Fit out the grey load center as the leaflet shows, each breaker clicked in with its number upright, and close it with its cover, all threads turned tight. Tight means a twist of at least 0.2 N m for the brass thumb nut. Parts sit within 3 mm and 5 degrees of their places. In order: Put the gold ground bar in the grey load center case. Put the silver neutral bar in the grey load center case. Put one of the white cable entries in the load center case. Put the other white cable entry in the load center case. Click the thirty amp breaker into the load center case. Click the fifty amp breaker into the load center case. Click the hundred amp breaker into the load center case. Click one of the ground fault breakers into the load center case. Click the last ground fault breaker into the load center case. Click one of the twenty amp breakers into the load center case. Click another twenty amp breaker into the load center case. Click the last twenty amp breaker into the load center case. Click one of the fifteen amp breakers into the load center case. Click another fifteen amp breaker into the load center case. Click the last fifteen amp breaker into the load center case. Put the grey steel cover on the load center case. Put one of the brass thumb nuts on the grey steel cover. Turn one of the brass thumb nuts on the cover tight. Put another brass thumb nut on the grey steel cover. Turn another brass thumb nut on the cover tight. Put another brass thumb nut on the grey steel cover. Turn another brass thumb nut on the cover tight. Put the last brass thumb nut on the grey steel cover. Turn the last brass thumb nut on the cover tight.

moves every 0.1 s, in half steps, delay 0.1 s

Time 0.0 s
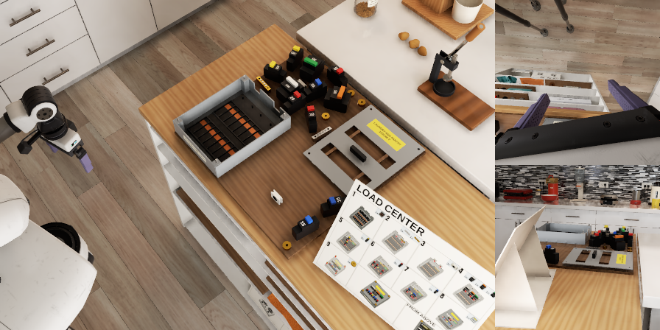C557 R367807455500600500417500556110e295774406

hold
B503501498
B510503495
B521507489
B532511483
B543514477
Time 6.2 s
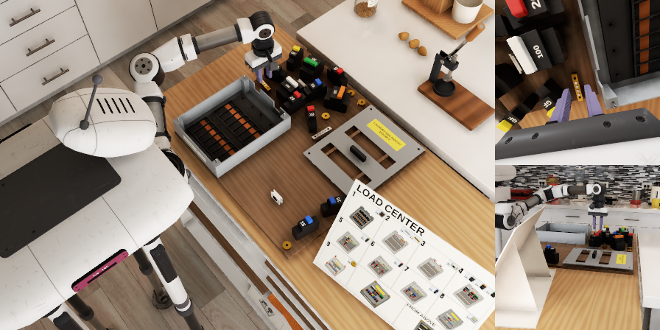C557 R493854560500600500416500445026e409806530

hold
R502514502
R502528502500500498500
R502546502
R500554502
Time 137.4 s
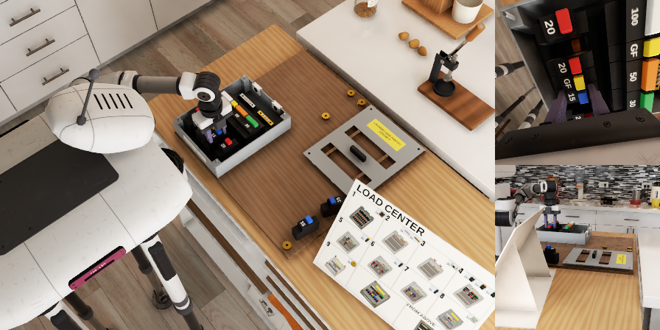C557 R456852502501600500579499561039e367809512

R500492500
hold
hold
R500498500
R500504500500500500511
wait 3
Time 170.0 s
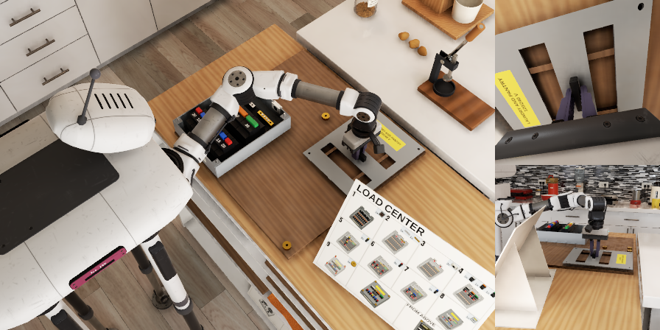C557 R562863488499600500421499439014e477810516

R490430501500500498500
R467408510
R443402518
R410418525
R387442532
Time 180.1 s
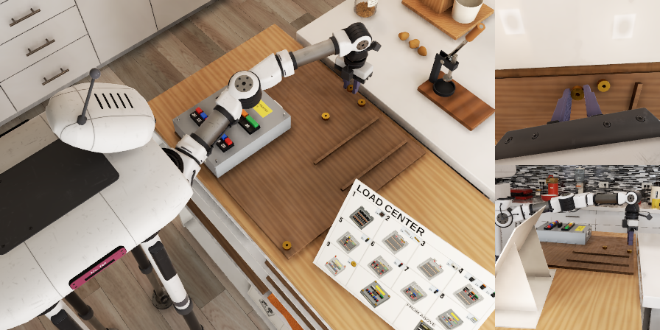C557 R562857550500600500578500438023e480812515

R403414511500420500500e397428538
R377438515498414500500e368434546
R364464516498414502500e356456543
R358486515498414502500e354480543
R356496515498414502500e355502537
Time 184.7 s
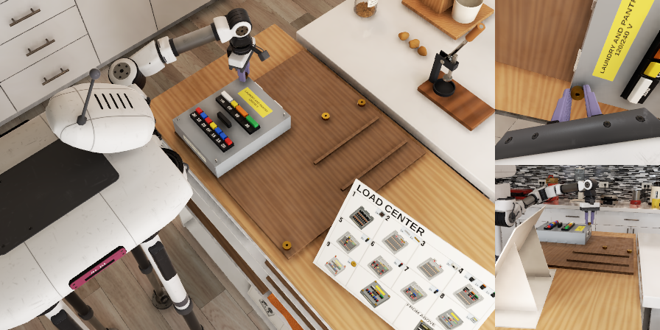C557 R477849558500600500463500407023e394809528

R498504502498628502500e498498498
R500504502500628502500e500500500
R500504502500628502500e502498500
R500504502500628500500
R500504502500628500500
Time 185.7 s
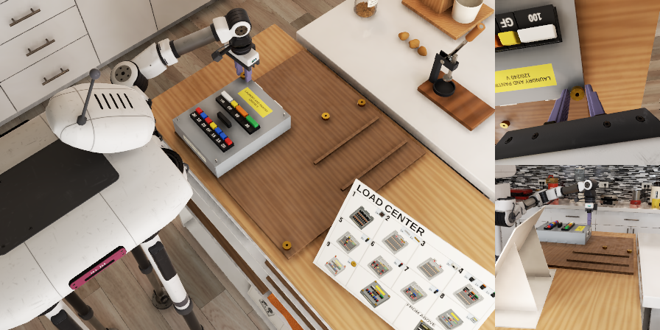C557 R477849559501600500432501573030e394814530

R500498500500450500500e496480494
R500498500500406500500
R500500500500382500500
R500500500500378500500
R500500500500376500500
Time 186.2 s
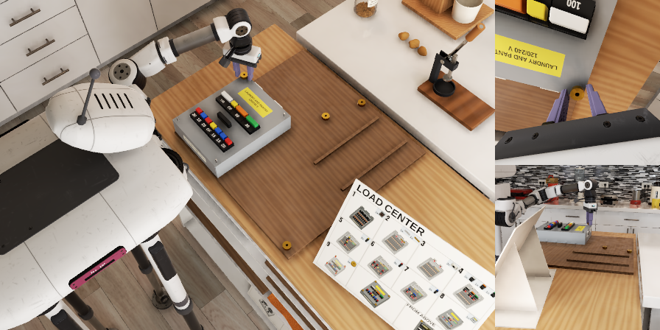C557 R477849559500600500404500529033e394809528

R500498500500376500500
R500500500500376500500
R500500500500376500500
R500500500500376500500e501482492
R500500500500376500500e498488494
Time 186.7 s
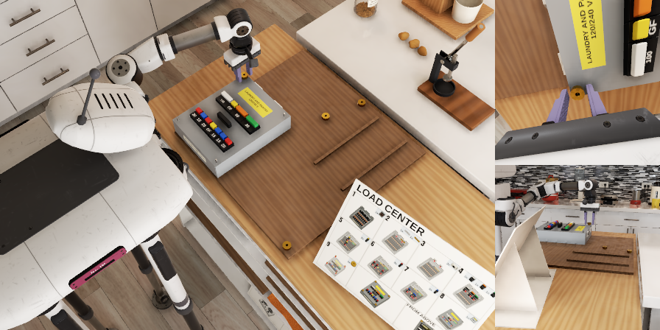C557 R477849559500600500422500437033e394801526

R500500500502376500500e498498498
R500500500502376500500e498500500
R500500498500376498500e498496498
R500500500500376498500e498504502
R500500500500376500500e500500500
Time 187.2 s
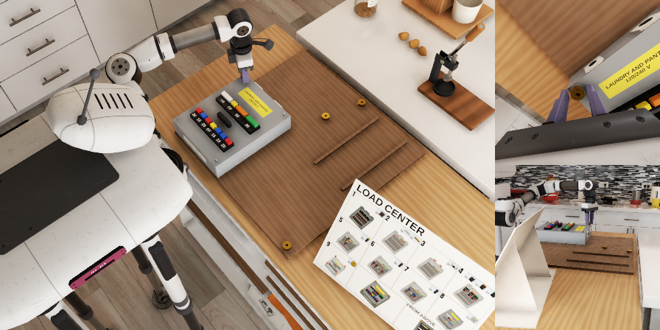C557 R477849559500600500531500405033e394800525

R502500500500376500500e502508504
R500500500500376500500
R500500500500376500500e500506502
R500500500502376500500e500500500
R500500500500376500500e500506502
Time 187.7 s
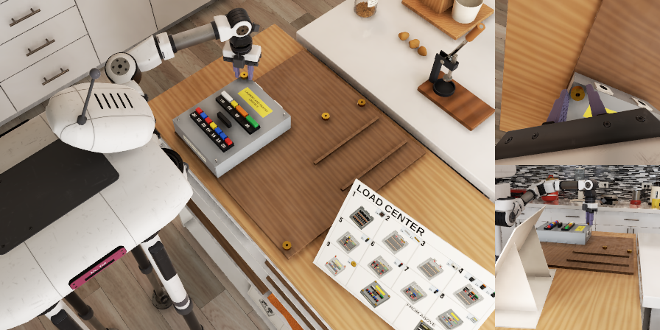C557 R477849559500600499599500483033e394800525

R500500500500376500500e500498500
R500500500500376500500e500496498
R500500500500376500500e500500500
R500500500500384500466
R500500500500424500500
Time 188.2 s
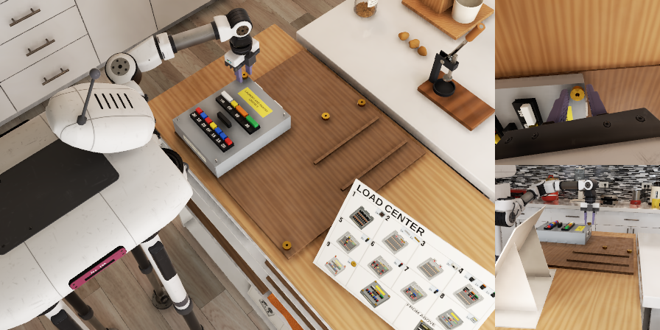C557 R477849559500600499569500572033e394800525

R500500500500468500500
hold
hold
hold
R500500500500508500500
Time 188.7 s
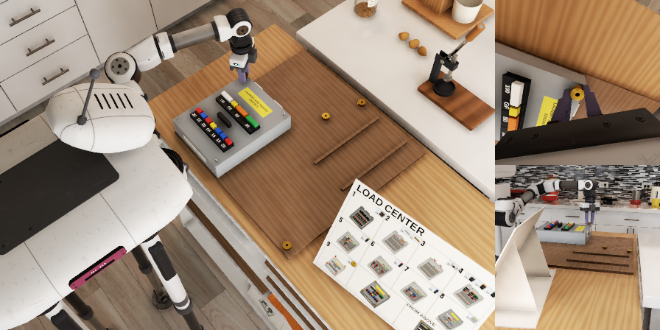C557 R477849558500600499530501595024e394798524

R500500500500548500500e499520508
R500500500500594500500
R500500500500620500500
R500500500500624500500
R500500500500624500500
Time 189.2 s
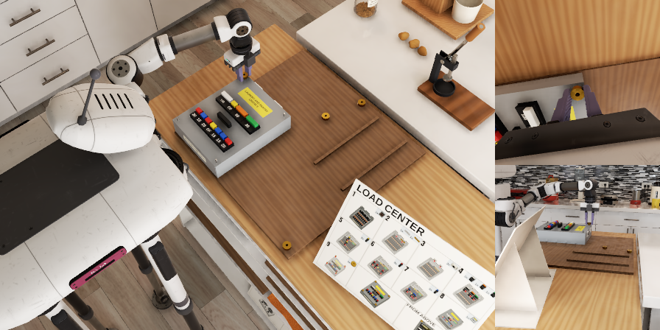C557 R477849558500600499582500558024e394803526

R500500500500624500500
R500500500500624500500
R500500500500624500500e500504502
R500500500500624500500
R500500500500624500500e498494498
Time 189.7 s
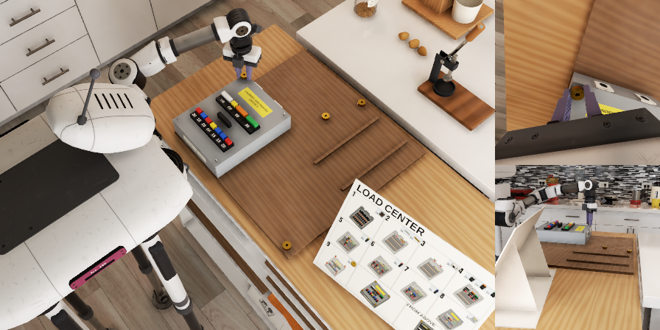C557 R477849558500600500589500454024e394809529

R500500500500624500500e500496498
R500500500500624500500
R500500500500624500500e500500500
R500500500500624500500e502496500
R500500500500624500500
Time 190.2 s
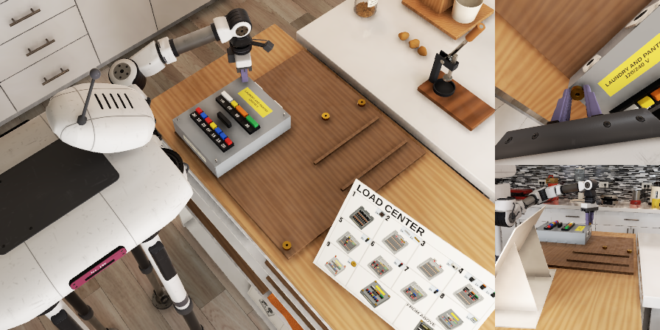C557 R477849559500600500501500400024e394810529

R500500500500624500500e500498500
R500500500500624500500
R500500500500624500500e502506502
R500500500500626502500e500494498
R500500500500624500500
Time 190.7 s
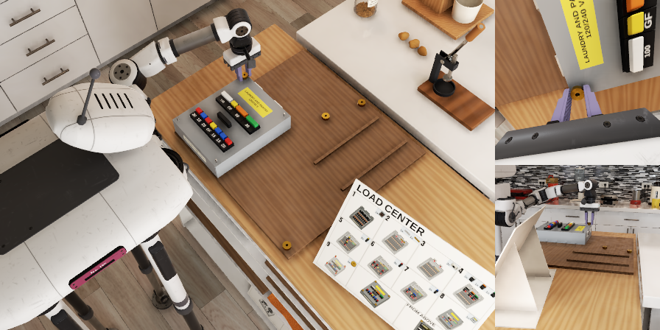C557 R477849559500600500417500444024e394810529

R500500500500624500500e502504502
R500500500500624502500e500494498
R500500500500624500500
R500500500500616500510
R500500500500576500500
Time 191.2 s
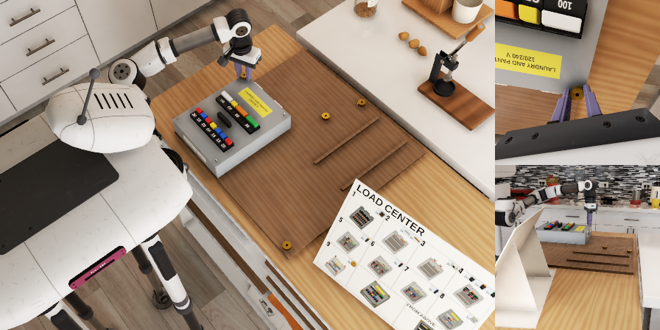C557 R477849559500600500417501556023e394810529

R500500500500532500500
hold
hold
hold
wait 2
R500500500500452500500
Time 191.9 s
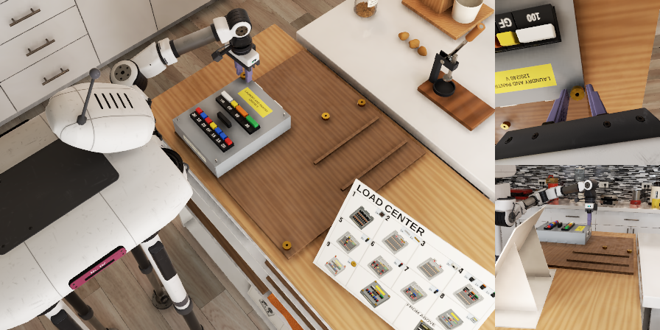C557 R477849559500600500433501574033e394812529

R500500500500404500500e497470490
R500498500500378500500
R500498500500376500500
R500500500500376500500
R500500500500376500500
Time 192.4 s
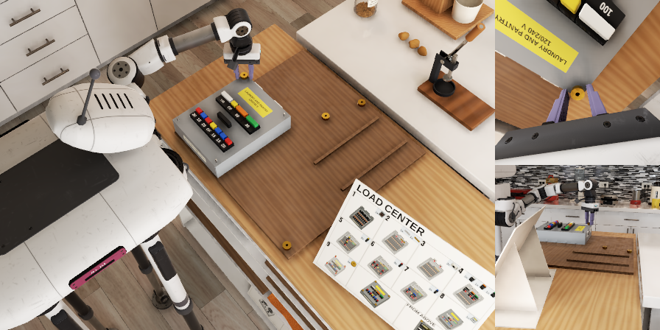C557 R477849559500600500400500497034e394806527

R500500500500376500500
R500498500500376500500e500486494
R500500500500376500500
R500500500500376500500e498500500
R500500500502376500500e498502500
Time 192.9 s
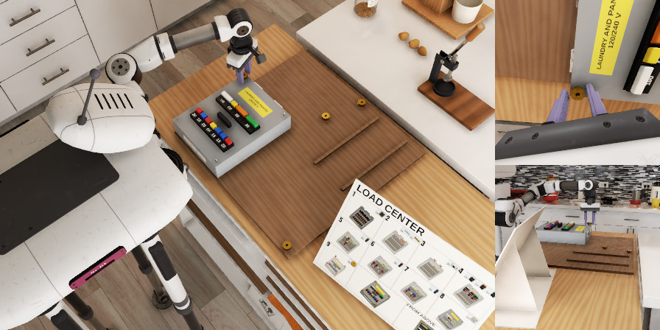C557 R477849559499600500456499410034e394800525

R500500500502376500500e498500500
R500500500500376500500e498502500
R500500500500376498500
R500502500500376498500e498506502
R500500500500376500500
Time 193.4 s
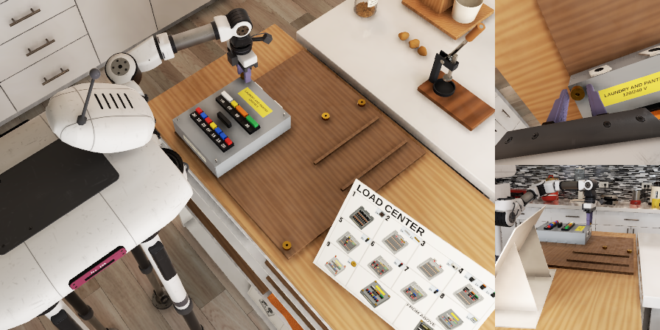C557 R477849559500600500559500420034e394800525

R500500500500376500500e502504502
R500498500502376500500e500500500
R500500500500376500500e500504502
R500500500500376500500e500500500
R500500500500374500500e500506502
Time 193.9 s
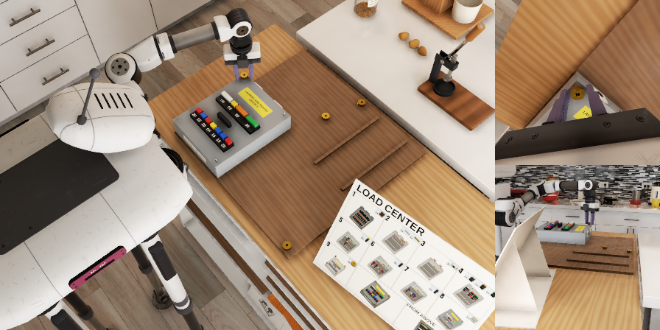C557 R477849559500600500600500505034e394800525

R500500500500376500500e500506502
R500500500500376500500
R500500500500384500466e500500500
R500500500500424500500
R500502500500468500500e500514506
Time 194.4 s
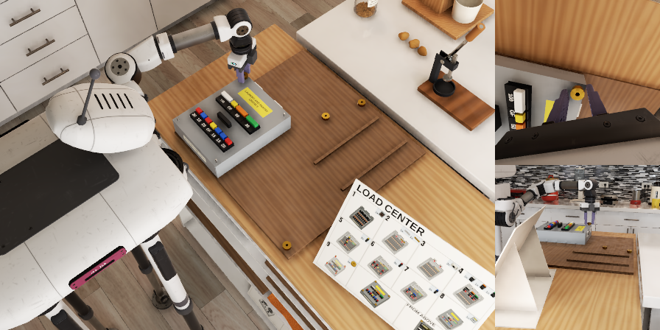C557 R477849558500600500536500593034e394800525

R500500500
hold
hold
R500500500500510500500
R500500500500550500500
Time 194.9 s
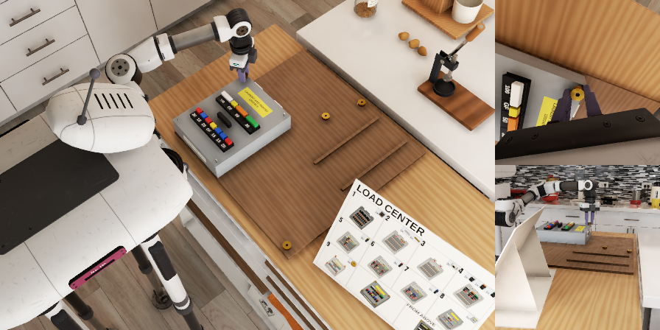C557 R477849559500600499531501595024e394801526

R500500500500594500500
R500500500500618500500
R500500500500622500500
R500500500500624500500
R500500500500624500500e504516506
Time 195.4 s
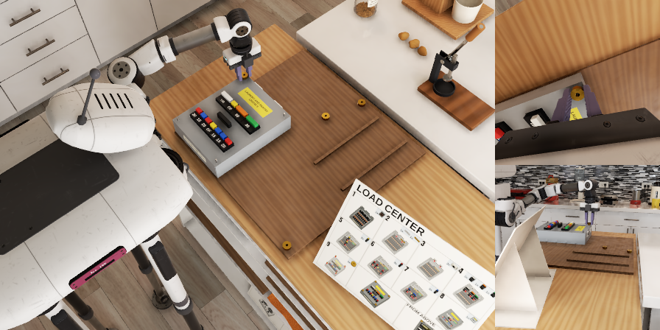C557 R477849559500600500592500539023e394807528

R500500500500624500500e502504502
R500500500500624500500
R500498500500624500500e500498500
R500498500500624500500e500496498
R500498500500624502500
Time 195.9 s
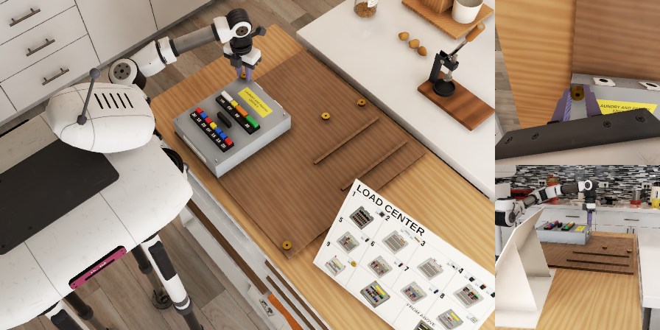C557 R477849559500600500577500436023e394810529

R498498500500624502500e502498500
R498498500500624500500e500498500
R498498500500624500500
R500498500500624500500e498496498
R500498500500624500500
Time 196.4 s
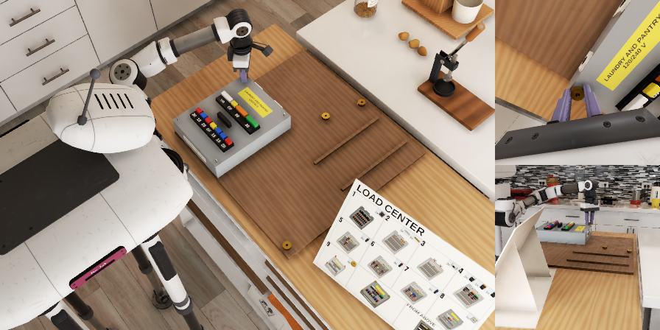C557 R477849559500600500490500401023e394810529

R500498500500624500500e498502500
R500498502500626500500e500494498
R500498502500624502500
R500498502500624502500e504502502
R500498502500624500500e500494498
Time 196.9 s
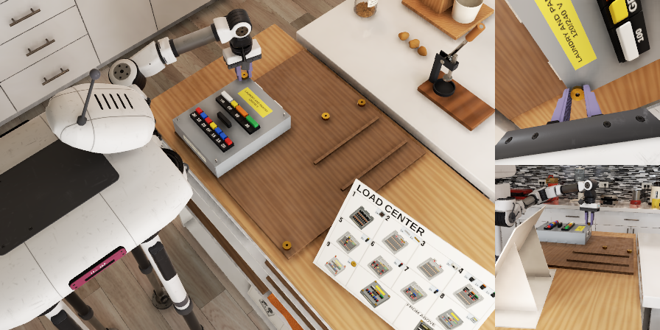C557 R477850558500600500404500473023e394810529

R500498502500624500500
R500498502500624500500
R500498502500616500510
R500498502500576500500
hold
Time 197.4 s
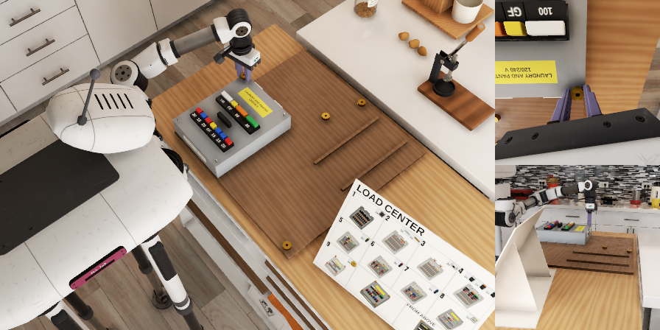C557 R477850558500600499429500570023e395813530

R500498500500506500500
hold
hold
R500500500500490500500
R500500500500450500500
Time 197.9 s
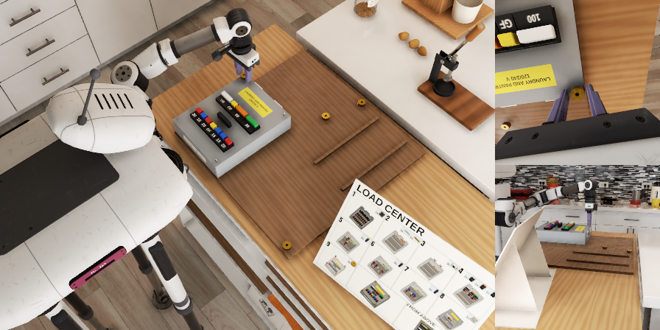C557 R477849559500600499433500574033e395814530

R500500500502406500500
R500500500502382500500e495468490
R500500500500378500500
R500500502500376498500
R500500500500376498500
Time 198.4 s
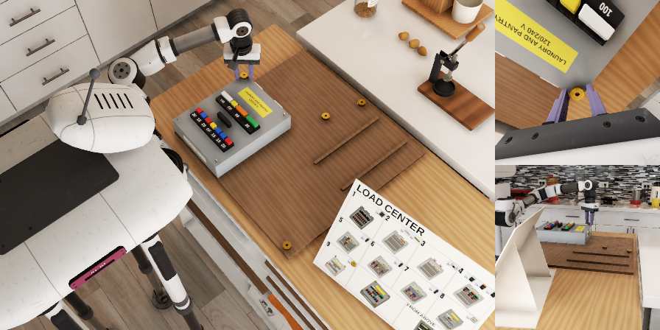C557 R477849559500600500400500497033e394808528

R500500500500376500500
R502498500500376500500e501460484
R500500500500376500500e501480492
R500500500500376498500e498492496
R500500500500376498500e498502500
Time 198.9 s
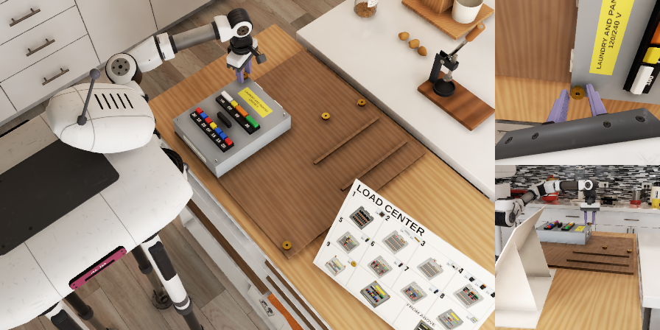C557 R477849558500600500456500410033e394800525

R500500500500376500500e500500500
R500500500500376500500e500496498
R500500500500376500500e500504502
R500500500500376500500
R500500500500376500500e500504502
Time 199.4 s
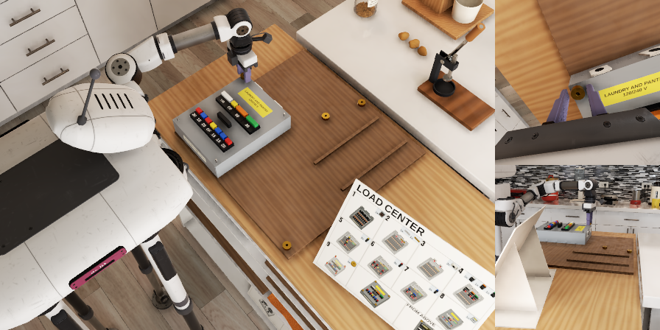C557 R477849559500600500551500414033e394800525

R500500500502376500500e500500500
R500500500500376500500e500504502
R500500500500376500500e500500500
R500500500500376500500e500496498
R500500500500376500500e500500500
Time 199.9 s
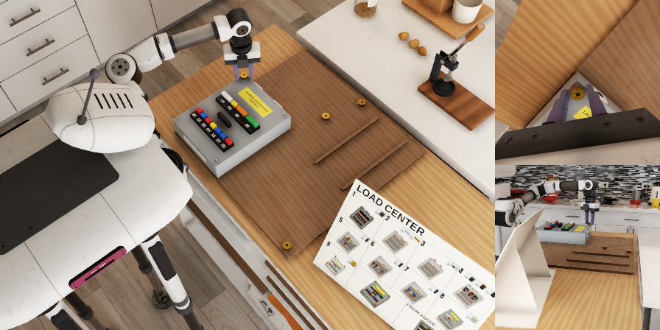C557 R477849559500600499599500516033e394801525

R500500500500376500500e500500500
R500500500500376500500e500506502
R500500500500384500466
R500500500500424500500
R500500500500468500500e500494498
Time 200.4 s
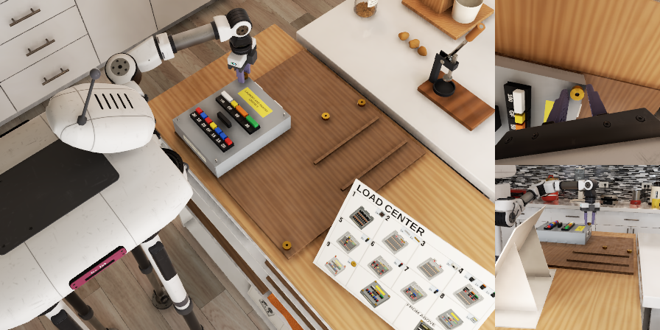C557 R477849559500600499536500593033e394800525

hold
R500500500
hold
hold
hold
R500500500502548500500
